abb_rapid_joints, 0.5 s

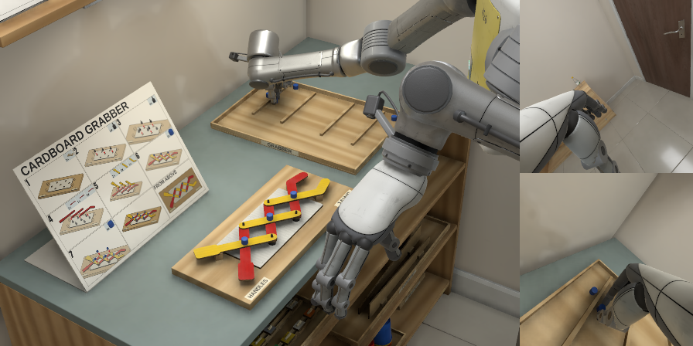R joints 24 34 -3 45 -3 -79 102, 537 -695 24, 0 0 -100, -31 -95 0, 2, tips 16 37 134, 17 64 135, 7 48 73, -11 44 65. L joints 120 137 -102 137 -108 91 -111, 325 506 480, 0 0 -100, -64 -76 0, 104, tips 9 10 133, 25 -112 135, 6 -113 135, -11 -113 131. Torso joints 913. Base. Camera 345 1254 1159, 10 -81 -58, -99 -10 -4
T_ROB_R: MoveAbsJ [24.4,33.5,-3.2,44.9,-2.9,-78.6,101.9], vmax, fine, tool0;
T_ROB_R: g_MoveTo 2.0;
T_ROB_R: Set_thumb [16.4,37.3,134.2];
T_ROB_R: Set_index [17.0,63.5,135.1];
T_ROB_R: Set_middle [7.1,47.6,73.5];
T_ROB_R: Set_ring [-11.0,44.0,65.5];
T_ROB_L: MoveAbsJ [119.5,137.0,-101.6,136.9,-107.6,91.5,-111.3], vmax, fine, tool0;
T_ROB_L: g_MoveTo 103.7;
T_ROB_L: Set_thumb [8.8,9.9,133.1];
T_ROB_L: Set_index [24.9,-112.5,134.8];
T_ROB_L: Set_middle [6.5,-112.6,135.3];
T_ROB_L: Set_ring [-11.4,-113.1,131.3];
Set_torso [913.1];
Set_base [0.0,0.0,0.0];

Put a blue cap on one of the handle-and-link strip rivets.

T_ROB_R: MoveAbsJ [15.5,35.7,-1.6,72.0,-1.8,-89.3,90.9], vmax, fine, tool0;
T_ROB_R: g_MoveTo 0.0;
T_ROB_R: Set_thumb [16.4,42.8,132.7];
T_ROB_R: Set_index [18.0,58.5,134.1];
T_ROB_R: Set_middle [7.0,47.6,71.2];
T_ROB_R: Set_ring [-11.0,45.0,63.3];
T_ROB_L: MoveAbsJ [119.5,137.0,-101.6,136.8,-107.6,91.4,-111.4], vmax, fine, tool0;
